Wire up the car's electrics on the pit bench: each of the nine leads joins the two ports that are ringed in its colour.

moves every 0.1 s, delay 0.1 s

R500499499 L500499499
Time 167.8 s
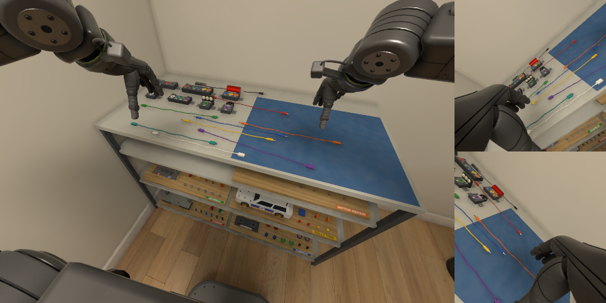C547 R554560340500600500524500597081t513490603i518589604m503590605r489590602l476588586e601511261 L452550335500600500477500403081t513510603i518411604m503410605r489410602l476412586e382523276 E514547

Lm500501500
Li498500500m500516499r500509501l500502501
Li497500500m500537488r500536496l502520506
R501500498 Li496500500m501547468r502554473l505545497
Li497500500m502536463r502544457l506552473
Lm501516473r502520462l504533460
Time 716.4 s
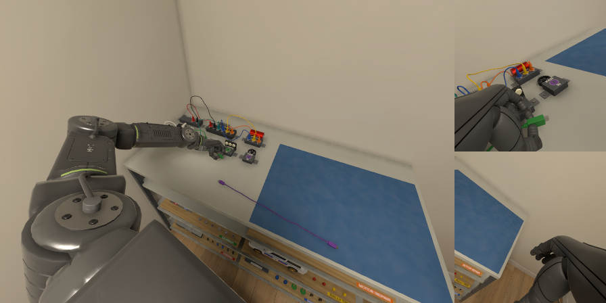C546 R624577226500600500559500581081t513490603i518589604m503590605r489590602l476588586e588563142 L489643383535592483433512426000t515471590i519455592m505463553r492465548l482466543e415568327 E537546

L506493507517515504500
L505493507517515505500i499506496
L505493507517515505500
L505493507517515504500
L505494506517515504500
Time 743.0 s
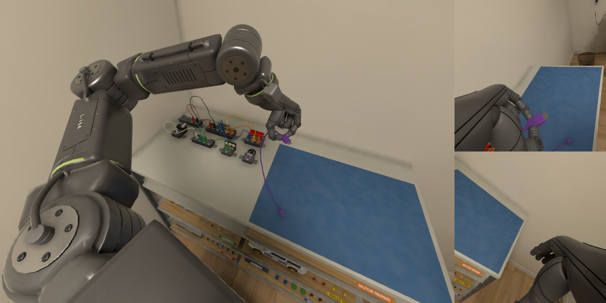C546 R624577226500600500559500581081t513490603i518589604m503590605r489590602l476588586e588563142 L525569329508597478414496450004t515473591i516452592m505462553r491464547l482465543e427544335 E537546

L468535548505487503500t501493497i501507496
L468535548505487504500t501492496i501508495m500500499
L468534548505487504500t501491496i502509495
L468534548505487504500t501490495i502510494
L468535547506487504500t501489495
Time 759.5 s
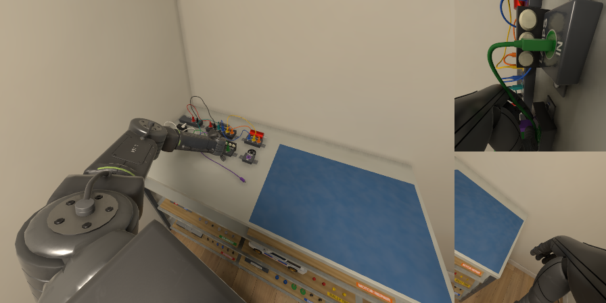C546 R624578226500600500559500581081t513490603i518589604m503590605r489590602l476588586e588563142 L473649414442570542452513413002t510471590i515451593m505462553r492463547l481465543e440576336 E537546

Lt506488494i502513491m500501505r500502503l501500502
L499498500t505501499i500500497m500501509r500501505l500501504
L498492501498500501500t505504500i499496498r500502507l500501504
L497485501496500501500t505504501i498495499m500500505r500501506
L496481502496500502500t503503501i498496500r500501504
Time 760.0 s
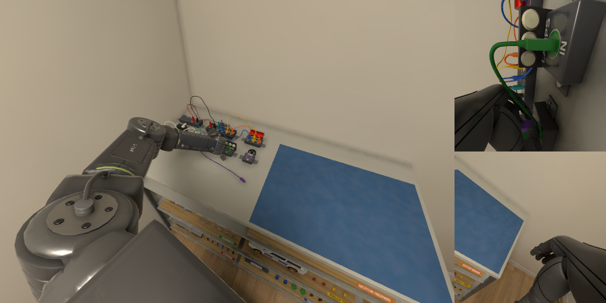C546 R624577225500600500559500581081t513490603i518589604m503590605r489590602l476588586e588563141 L473647414441570541452510413006t515474590i515448591m505463561r492466554l482466547e439575336 E537546

L497482501496500501500t500501500i499499500l500500501
L497488501l500500501
Li500501500l501501503
Ll501501502
hold
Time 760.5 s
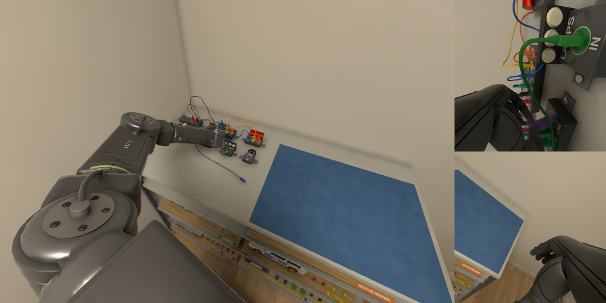C546 R624577225500600500559500581081t513490603i518589604m503590605r489590602l476588586e588563142 L472642415441571538452507412007t515475590i515447592m505463562r492466556l482467550e437572336 E537546

hold
L495500500
L491500502
L491501502
L494500501
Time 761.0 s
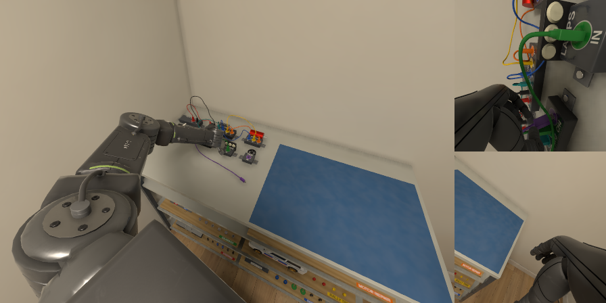C546 R624577225500600500559500581081t513490603i518589604m503590605r489590602l476588586e588563142 L470643415441571538452507412007t515475590i515447592m505463562r492466556l482467550e437572336 E537546

hold
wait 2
Lt500496500i501505500
hold
Li501505500
Lt500498500i500505500
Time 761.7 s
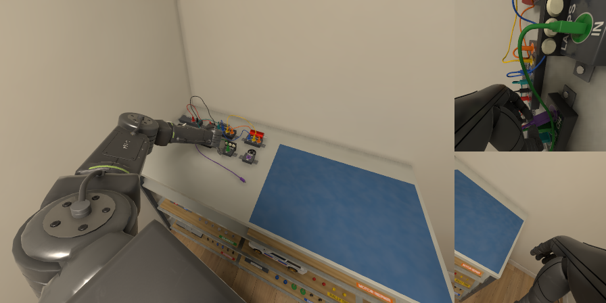C546 R624577225500600500559500581081t513490603i518589604m503590605r489590602l476588586e588563142 L470643415441571538452507412002t515472590i516451592m505463562r492466556l482467550e436572336 E537546

Lt500498500i500505500
Lt500498500i501505499
Lt500500499i500502499
Lt500496498i501505497m500500499r500500498l500500499
Lt501493496i502508495m500500497l500500498
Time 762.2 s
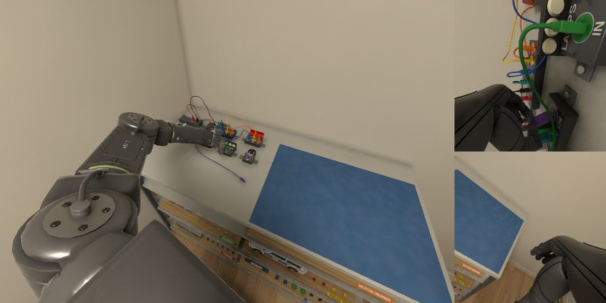C546 R624577226500600500559500581081t513490603i518589604m503590605r489590602l476588586e588563142 L470642415441571538452507412000t515471590i516454592m505463562r492466556l482467550e436572336 E537546

Lt501490495i502510494r500500497
Lt501489495i501511494m500500497l501500498
L500503499500501501500t501489495i500510494m500500497r500500498l501500498
L501502499t502489494i501511493r500500498e504498502
L504502497t502488494m500500497r500500498l500500498
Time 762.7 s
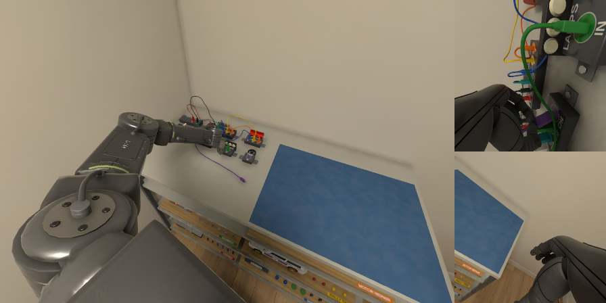C546 R624578226500600500559500581081t513490603i518589604m503590605r489590602l476588586e588563142 L470642416440570539452507413000t514469590i516456591m505463557r492466552l483467547e437572336 E537546

L507502496500500500500r500500498l500500498
L508502495m500500498r500500498
L507502496m500500498r500500498l500499498
hold
Li501509495m500499498r500499498
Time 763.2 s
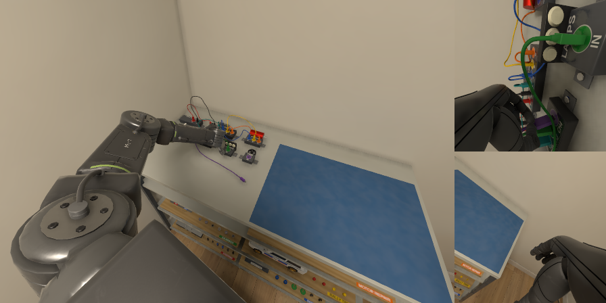C546 R624577226500600500559500581081t513490603i518589604m503590605r489590602l476588586e588563142 L472642415440570539452507413000t513466589i517459590m506463554r492467549l482467544e438571337 E537546

Lt503495498i501506498m500499499l500499500
Lt502498499i500503499m500500501r499498500
Lt502497499m500501503r499499502l500500502
Lt503496499i501503498m500501504
Lr500500502l500501502
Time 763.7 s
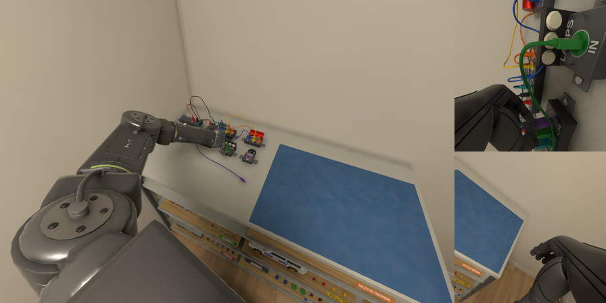C546 R624577226500600500559500581081t513490603i518589604m503590605r489590602l476588586e588563142 L472642414440570539452507413000t512467589i516459590m506463555r491465549l482466545e438571337 E537546

L499500500m500500502
Lr500500501
L499500500l501500501
hold
Lt503496498
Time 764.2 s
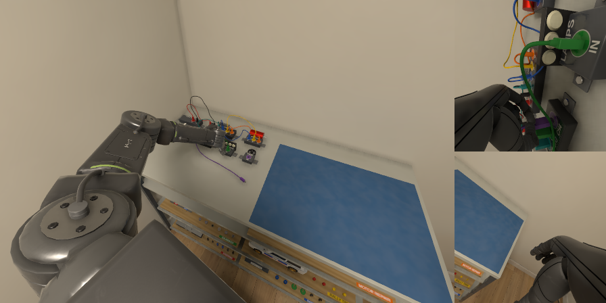C546 R624577226500600500559500581081t513490603i518589604m503590605r489590602l476588586e588563142 L472642414440570538452507413000t513467590i518459590m506463558r491465551l482466547e438571337 E537546

Lt503495498i500504498
Lt503494497i500505497m500500499r500500499l500500499
hold
L499500500m500499498
Lt503496497i501503497m500499500
Lt502502499i500495499m500500502r500500502l500500501
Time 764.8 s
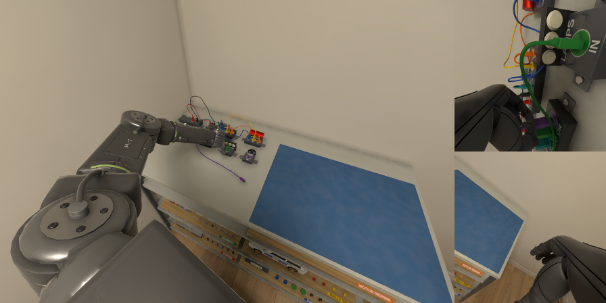C546 R624577226500600500559500581081t513490603i518589604m503590605r489590602l476588586e588563142 L472642414440570538452507413000t512467589i517459591m506463556r491465550l482466546e438571337 E537546

Lt502508501i499488501m500500505r500500503l501501502
Lt501510501i497486502m500500505l501502503
Lt501509502i498491502m500500504
Lt501504501r500500502l500500502
Lt500501501
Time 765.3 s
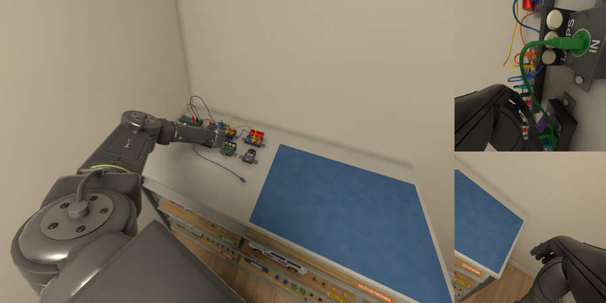C546 R624577225500600500559500581081t513490603i518589604m503590605r489590602l476588586e588563142 L472642414440570538452507413009t514476590i515446592m506463562r492465553l483468549e438571337 E537546

Lt500499500
Li499501500r500501501
hold
L498499500
L495499502
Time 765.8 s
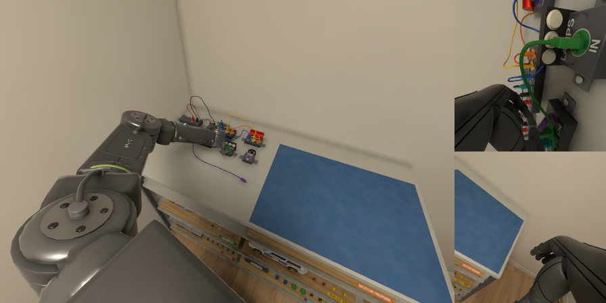C546 R624577225500600500559500581081t513490603i518589604m503590605r489590602l476588586e588563142 L472642414440570538452507413008t514476590i515446592m506463562r492466555l482468550e438571337 E537546

L494499503
hold
hold
hold
L500500499500499500500i500499499
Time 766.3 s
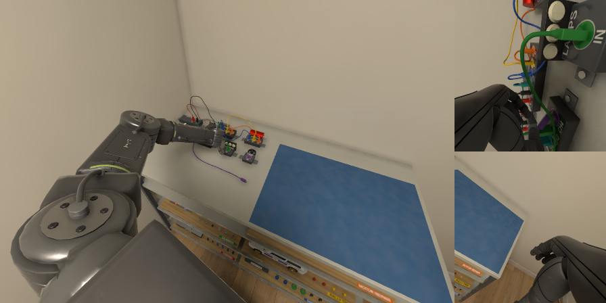C546 R624577225500600500559500581081t513490603i518589604m503590605r489590602l476588586e588563142 L471642415440570538452507413008t514475590i515446592m506463562r492466555l482468550e437571337 E537546

L500500500498493499500t500501500
L501500500495486497500i500499500
L502499500493481496500
L502499500493478495500
L502499500493478495500
